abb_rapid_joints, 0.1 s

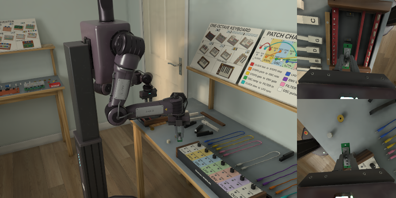R joints -20 -4 9 113 -58 -89 -12, 331 -198 89, 5 1 -100, 87 -50 4, 19. L joints -5 -3 23 96 -59 -90 -54, 386 284 62, 0 0 -100, -100 0 0, 19. Torso joints 890. Base. Camera -356 -1279 804, 40 84 -37, 90 -44 -4
T_ROB_R: MoveAbsJ [-19.7,-3.8,9.0,112.7,-58.3,-89.4,-11.6], vmax, fine, tool0;
T_ROB_R: g_MoveTo 18.8;
T_ROB_L: MoveAbsJ [-5.3,-2.7,22.5,95.9,-58.9,-90.3,-54.1], vmax, fine, tool0;
T_ROB_L: g_MoveTo 18.8;
Set_torso [890.5];
Set_base [0.0,0.0,0.0];

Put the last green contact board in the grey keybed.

T_ROB_R: g_MoveTo 0.0;
T_ROB_L: MoveAbsJ [-6.1,0.5,19.7,93.8,-57.4,-86.8,-52.5], vmax, fine, tool0;
T_ROB_L: g_MoveTo 0.0;
Set_base [0.1,-0.1,0.0];
